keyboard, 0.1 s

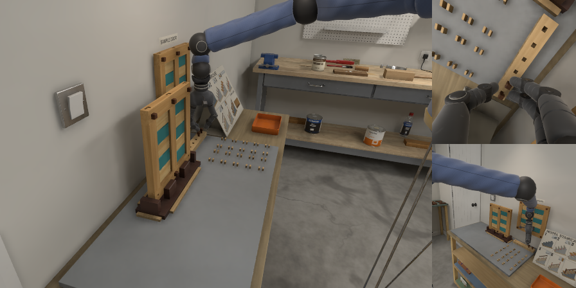R -47 535 1199, 2 99 11, -98 4 -18, 20, tips 0 -22 177, 15 20 178, -15 20 178. Base. Camera 637, 2 46 89, 100 -4 0

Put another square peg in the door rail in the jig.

> a3 f3
